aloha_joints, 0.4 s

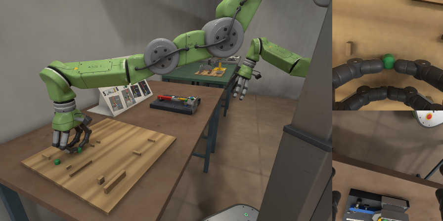R joints -5 -49 65 93 156 122 -8, 371 -96 111, 15 31 -94, -91 42 0, 126, tips 18 -74 147, 18 74 147, -18 74 147, -18 -74 147. L joints 69 23 39 24 32 -103 -82, 272 694 23, 0 0 -100, -71 70 0, 10, tips 19 14 131, 18 -12 130, -18 -6 130, -18 6 130. Torso joints 796. Base. Camera -330 617 391, 84 -38 -39, -40 -91 1
[1.203, 0.395, 0.677, 0.412, 0.560, -1.791, -1.426, 0.08, 0.019, 0.014, 0.131, 0.018, -0.012, 0.130, -0.018, -0.006, 0.130, -0.018, 0.006, 0.130, -0.083, -0.862, 1.141, 1.628, 2.718, 2.124, -0.143, 1.00, 0.018, -0.074, 0.147, 0.018, 0.074, 0.147, -0.018, 0.074, 0.147, -0.018, -0.074, 0.147, 0.796, 0.000, 0.000, 0.000]

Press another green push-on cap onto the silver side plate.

[1.201, 0.370, 0.734, 0.418, 0.583, -1.841, -1.401, 0.00, 0.019, 0.009, 0.128, 0.018, -0.005, 0.126, -0.018, 0.001, 0.127, -0.018, -0.001, 0.127, -0.083, -0.862, 1.141, 1.628, 2.718, 2.124, -0.143, 1.00, 0.018, -0.074, 0.147, 0.018, 0.074, 0.147, -0.018, 0.074, 0.147, -0.018, -0.074, 0.147, 0.796, 0.000, 0.000, 0.000]
